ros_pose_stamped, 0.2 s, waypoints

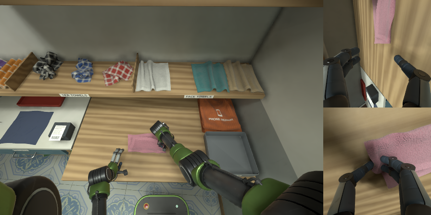R 490 -19 21, 2 14 -99, 16 98 14, 15, tips 0 -16 146, 12 16 147, -12 15 147. L 370 242 137, 80 -12 -58, -58 9 -81, 78, tips 0 49 145, 12 -47 146, -12 -47 146. Base. Head 0 54. Camera 105 1 1013, 58 0 -81, 0 -100 0
right_pose: {position: {x: 0.4895, y: -0.0189, z: 0.0208}, orientation: {x: 0.081, y: 0.994, z: 0.070, w: 0.004}}
right_gripper: {position: 0.0147}
right_thumb: {thumb_x: 0.0000, thumb_y: -0.0164, thumb_z: 0.1461}
right_index: {index_x: 0.0115, index_y: 0.0157, index_z: 0.1474}
right_middle: {middle_x: -0.0115, middle_y: 0.0152, middle_z: 0.1466}
left_pose: {position: {x: 0.3696, y: 0.2415, z: 0.1370}, orientation: {x: -0.579, y: 0.676, z: -0.346, w: 0.297}}
left_gripper: {position: 0.0785}
left_thumb: {thumb_x: 0.0000, thumb_y: 0.0485, thumb_z: 0.1453}
left_index: {index_x: 0.0115, index_y: -0.0470, index_z: 0.1465}
left_middle: {middle_x: -0.0115, middle_y: -0.0471, middle_z: 0.1464}
base: {forward: 0.0000, left: 0.0000, turn_left: 0.000}
head: {pan: -0.001, tilt: 0.951}

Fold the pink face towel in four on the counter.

right_pose: {position: {x: 0.4895, y: -0.0155, z: 0.0192}, orientation: {x: 0.080, y: 0.993, z: 0.091, w: 0.006}}
right_gripper: {position: 0.0000}
right_thumb: {thumb_x: 0.0000, thumb_y: -0.0099, thumb_z: 0.1452}
right_index: {index_x: 0.0115, index_y: 0.0095, index_z: 0.1468}
right_middle: {middle_x: -0.0115, middle_y: 0.0101, middle_z: 0.1466}
left_pose: {position: {x: 0.3698, y: 0.2414, z: 0.1369}, orientation: {x: -0.579, y: 0.676, z: -0.346, w: 0.297}}
left_gripper: {position: 0.0790}
left_thumb: {thumb_x: 0.0000, thumb_y: 0.0488, thumb_z: 0.1453}
left_index: {index_x: 0.0115, index_y: -0.0474, index_z: 0.1465}
left_middle: {middle_x: -0.0115, middle_y: -0.0477, middle_z: 0.1461}
base: {forward: 0.0001, left: -0.0001, turn_left: 0.000}
head: {pan: 0.000, tilt: 0.951}
